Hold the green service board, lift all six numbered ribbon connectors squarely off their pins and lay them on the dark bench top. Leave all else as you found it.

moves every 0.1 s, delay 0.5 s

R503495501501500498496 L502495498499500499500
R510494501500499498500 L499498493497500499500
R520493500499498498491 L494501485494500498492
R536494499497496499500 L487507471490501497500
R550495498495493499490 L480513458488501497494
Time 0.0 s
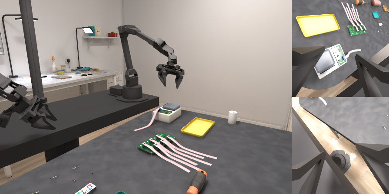C516 R417576422556578528530513405066 L534558500502578437407479471066

R562497497494490498500 L475517447488501496500
R571498496493488498489 L471519440489499494493
R577499495493487497500 L470519436492498492500
R580499494493486496489 L471517434495497491494
R581499494493484494500 L472517434499496491500
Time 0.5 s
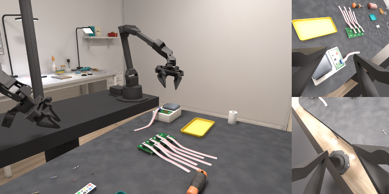C516 R423576422555578529533510406043 L531560495503574433406480473052

R580498494492483493491 L473514432502495491494
R569496495493486493500 L476512442504494492500
R552495496495489494500 L482508456
R538493498497493494500 L491502474501497497500
R530492499498494495500 L499497486
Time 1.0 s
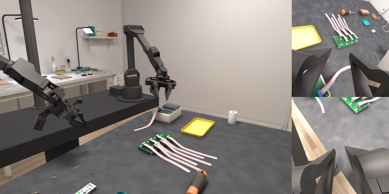C516 R450578420551580530550500414021 L519568471509565425403487477039

R527492499498495495500 L502494492
R526492499498495495500
R525492498498495495500
R521491498
hold
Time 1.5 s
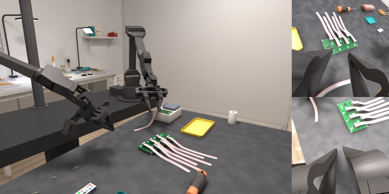C516 R471580419551580532564490424012 L511574454518568429404496472033

hold
hold
R512495498499498497500 L497499491500499498500
R520501497499497497495 L494505487502498497495
R531506496498496496500 L486511476505497496500
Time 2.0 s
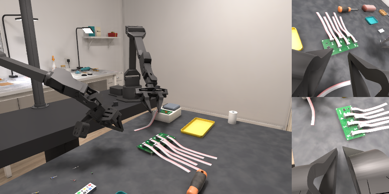C516 R479581419551579533568486428012 L511575453519568429404497472033

R538507496498495495500 L479515467507496496500
R536505496498496495500 L475515464508495498500
R529501497499496495500 L474515466508494501500
R520496498 L480511473506495502500
L486506479504496503500
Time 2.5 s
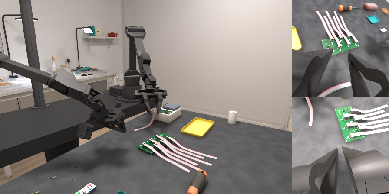C516 R482583419551579534570485431004 L510577452521570431405499470028

L493500486
L497496490500498501500
hold
hold
R508492503501500497500
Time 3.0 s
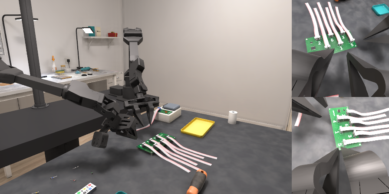C516 R492588417551578535573481435004 L501585441526577442406506467028

R510497507501501496500
R513503510
R515507512502501496500
R513506512
R510505508
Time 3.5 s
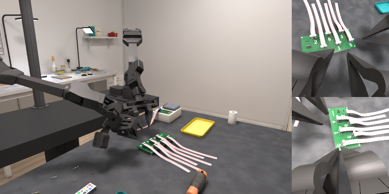C516 R493588417551578535573481435004 L500587439526579444407506465028

R503508504500499499500
R497511501499500501500
R493503502499503501500
R488496504499507500500
R479495507499510500500
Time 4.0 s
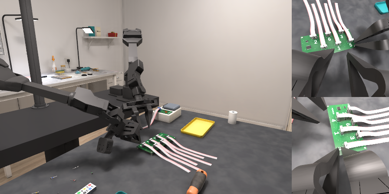C516 R495595420552578535573482434004 L500587439526579444407506465028

R472496510499511500500
R472496512499509499500
R478494513499506498500
R490481512500503496500
R501469511500501494500
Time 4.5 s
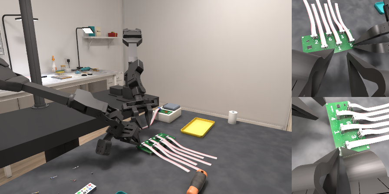C516 R495596420553578534570482431003 L500587439526579444407506465028

R503466508500496493500
R502465504498491492500
R501461498496484489500
R501460493494478488500
R504465488491472487500
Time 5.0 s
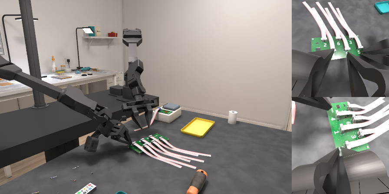C516 R487597422558578525559481422004 L500587439526579444407506465028

R506474485490468487500
R509478484489465487500
R513479485490463485500
R512486484490462485500
R511488484491462484500
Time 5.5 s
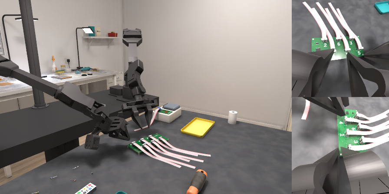C516 R485593424558576531571473435004 L500587439526579444407506465028

R511487485493463482500
R511487486494465481500
R510487488495469481500
R509487490497474482500
R507487493498481486500
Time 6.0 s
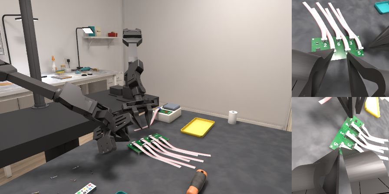C516 R487589417549573548586450490004 L500587439526579444407506465028

R506487495499486489500
R505487498500492492500
R505488499
hold
hold
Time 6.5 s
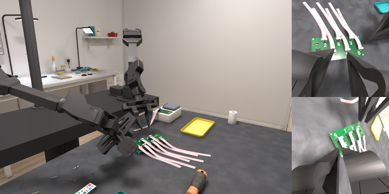C516 R489589412540568562567433532004 L500587439526579444407506465028

R506493504 L495494490498500500500
R508498508501499498500 L490495484
R510504512502498498500 L480497473
R512507516 L471499465497500501500
R512505516501498497500 L469502462
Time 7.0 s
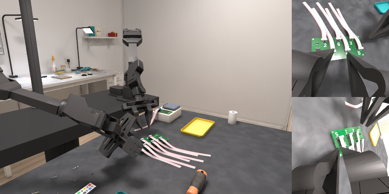C516 R489589411538566565559429538004 L500587439526579444407506465028

R512500513 L473505465496500500500
L484508472
R505495504 L494510480
R496512502499499502500 L500508486
R488529502498498506500 L502505489497501500500
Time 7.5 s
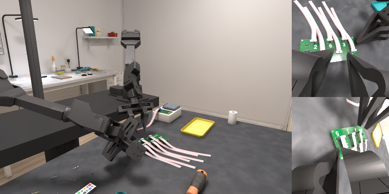C516 R491593414537566566559429538004 L495588432526579444407505465028

R487533502498498507500 L501500491
hold
R487531502
hold
hold
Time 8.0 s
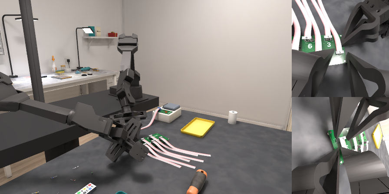C516 R493595416537565566558428538003 L489595425526578444407505464028

L501491494497500500472
hold
hold
hold
L498489493
L498476491495501500500
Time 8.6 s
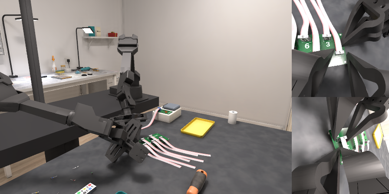C516 R493595416537565566559428538002 L489596425525578443406505465028

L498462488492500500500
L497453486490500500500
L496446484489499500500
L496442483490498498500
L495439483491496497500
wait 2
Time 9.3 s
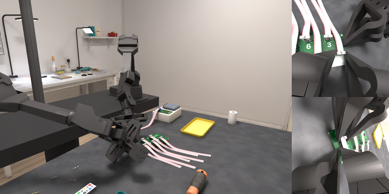C516 R493595415537565567559428538002 L490596425526578443407505465017

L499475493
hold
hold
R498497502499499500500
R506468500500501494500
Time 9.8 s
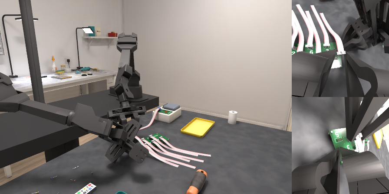C516 R493595415537565567559428537002 L489587423530575441408506461018

R503462493501503495500
R498462483503507498500
R490460472507515503500
R484461464511524508500 L500478491496500500500
R482464468514532513500 L505487487499497500500
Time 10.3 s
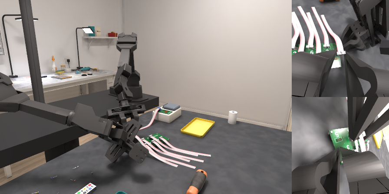C516 R493595415537565567559428537003 L489586423530575441408506461017

R482467479516536516500 L511496479502494501500
R483471491517537518500 L521507466507491504500
R483474497517537517500 L530514457511489507500
R484474497516534515500 L530518457509490509500
R487475498514530511500 L525523466506492510500
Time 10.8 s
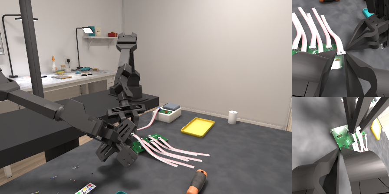C516 R487591408542564565571433521004 L489586422530575441408507461017

R491475498511523507500 L514521476
R495477499507516503500 L505514484499498504500
R499478500504509500500 L500504489
hold
R503478501
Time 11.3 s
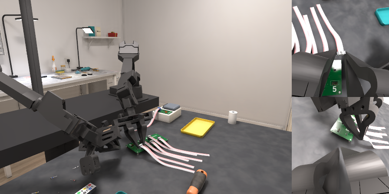C516 R479589404553564555585459466004 L497593410531583455412507453017

R504478501500501496500
L499493494497500500511
hold
hold
L500492495
